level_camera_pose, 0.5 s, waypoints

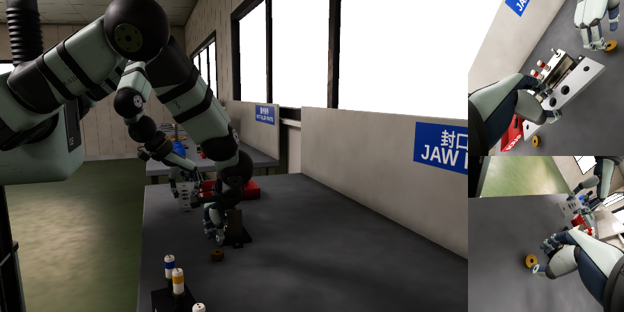R -49 317 730, 1 100 1, -39 -1 92, 34, tips 13 16 105, 20 63 106, 6 63 105, -8 34 55. L -132 260 892, 2 100 2, -98 3 -19, 31, tips 12 -14 104, 21 -57 106, 5 -58 104, -8 -34 49. Base. Camera 1231, 0 18 98, 100 3 0
R488579433501600501461499592034t500500500i500500500m500500500r500500500 L467565473502600502402503481031t500500500i500500500m500500500r500500500 B500500500

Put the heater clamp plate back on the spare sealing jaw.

L483553477502600502402503480016t502483497i498512497m500506498r500499498
